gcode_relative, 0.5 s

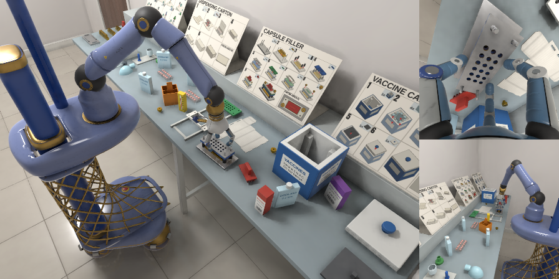R 398 -378 67, 12 0 -99, 99 9 12, 67, tips 0 -50 147, 31 20 147, -32 20 147. Base. Camera -156 -1031 906, 44 57 -69, 79 -61 0

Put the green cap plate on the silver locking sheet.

G91 G1 X0.2 Y-0.2 Z-0.9 A0.0 B0.0 C0.0 S82.8
M100 (thumb) 0.0 -6.1 -0.8
M100 (index) 1.5 -0.9 -0.1
M100 (middle) -1.5 -0.8 -0.1
